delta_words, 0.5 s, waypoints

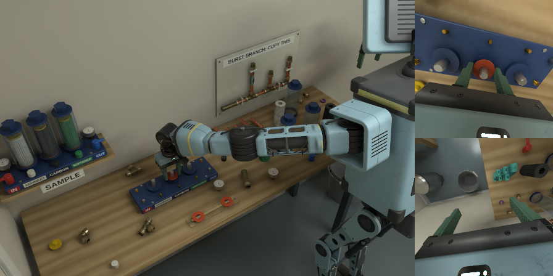R 715 918 1532, -1 100 0, -84 -1 -53, 110. L -167 1133 1050, -1 100 -2, -85 -2 -53, 47. Base. Camera 1190, -1 67 75, 100 2 0

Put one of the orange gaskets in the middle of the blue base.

R right 0 L down 2 tipaway 0 open 13 B500500500
